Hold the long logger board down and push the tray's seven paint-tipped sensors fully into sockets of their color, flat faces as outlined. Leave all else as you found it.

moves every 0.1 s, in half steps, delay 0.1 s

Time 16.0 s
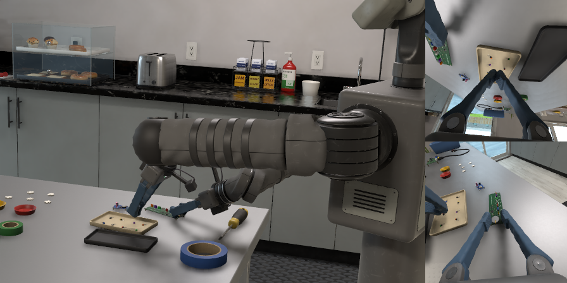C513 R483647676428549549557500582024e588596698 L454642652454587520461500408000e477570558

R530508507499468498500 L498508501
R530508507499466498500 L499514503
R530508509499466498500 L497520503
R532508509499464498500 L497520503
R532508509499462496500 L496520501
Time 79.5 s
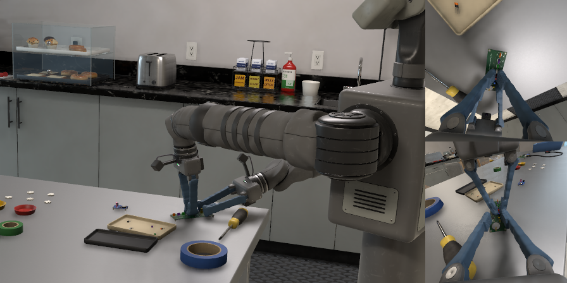C513 R500646681414532460458500591024e634597710 L493650679513599506459500591003e503568596

L498494501
L500488500
L493476498500502500497
L484466488501506502500
L459462469501522504500
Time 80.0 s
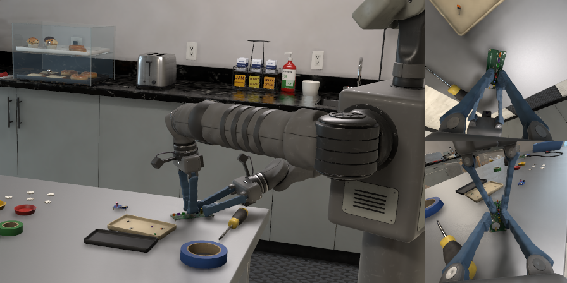C513 R500646681414532460458500591024e634597710 L492647679512599506459500591011e502566596

L432464446501544508500
L410472428501564510500
L398482419500576513500
L393492417500580513500e451494440
L393500417498584513500
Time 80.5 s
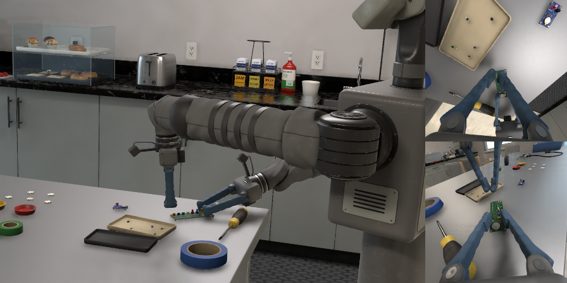C513 R500646681414532460458500591024e634597710 L476641667507600503497497600006e493562586

L393508417495582512500
L395516416495580510500
L410522430494564508500
L433522448496542506500
L464520472
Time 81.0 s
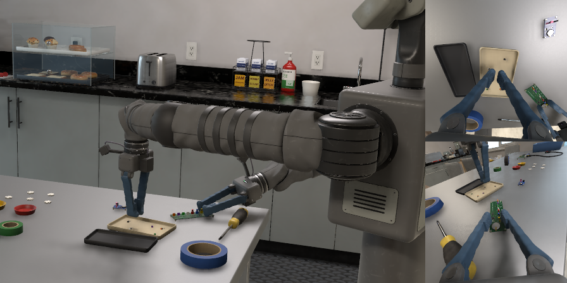C513 R500646681414532460458500591024e634597710 L453644649500600499552501585006e484565573

L483512487
hold
hold
hold
L500506500500512500500
L502510499500522500500
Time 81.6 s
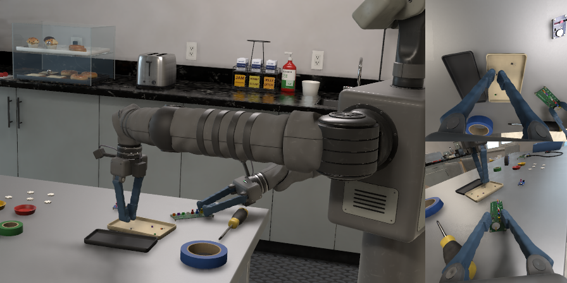C513 R500646681414532460458500591024e634597710 L451645647499600498555502584006e483566572

L506514498502530499500
L506516500502530499500
L504516501
L502516499500510500500
L500514500
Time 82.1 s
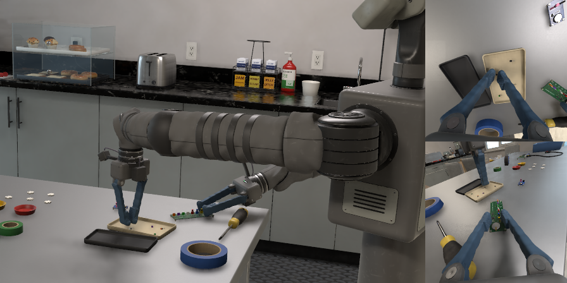C513 R500646681414532460458500591024e634597710 L452648647499600499568501573006e483568571

L500514500
L500512500
L500512500
L498510501
L498510501
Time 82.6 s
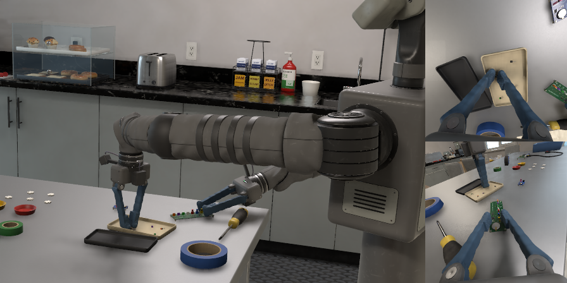C513 R499646681414532460458500591024e634597710 L452650647499600499569501572006e483570571

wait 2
L500502500
L500500500
L503498503
L506498506
L507498510
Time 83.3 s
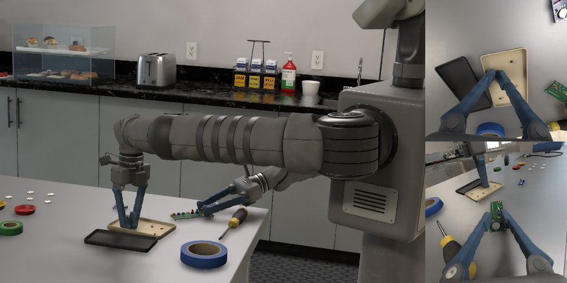C513 R499646681414532460458500591024e634597710 L453650647499600499569501572006e483570571

L507500510
L507500508
L506500506
L501498504
L497496499
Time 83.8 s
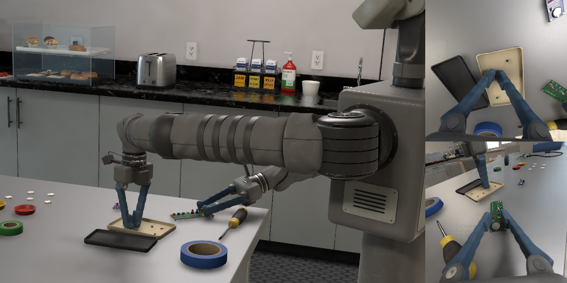C513 R499646681414532460458500591024e634597710 L454650649499600499569501572006e484570572

L501498489
L509500482e486488477
L510504486
L506508492
L501510497
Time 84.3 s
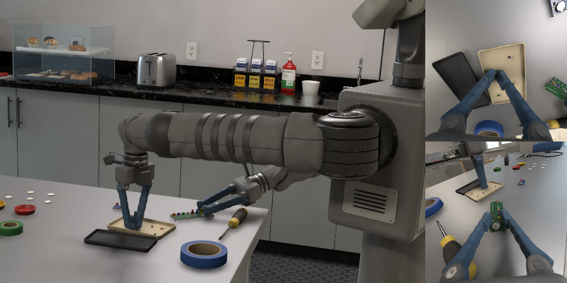C513 R499646681414532460458500591024e634597710 L455650646499600499569501572006e482568569

L500510500
hold
hold
L500508500500500500494
hold
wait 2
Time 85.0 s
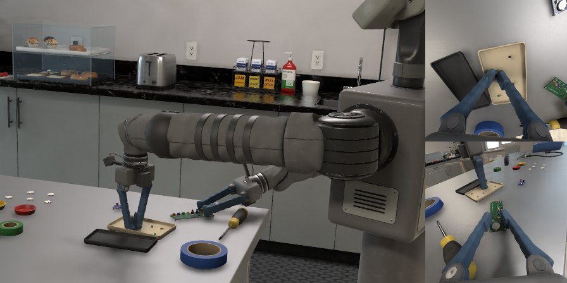C513 R499646681414532460458500591024e634597710 L456651646499600500569501572003e482569569

hold
hold
L498500501505500503500
L501490502513502506500
L509476510523512512500
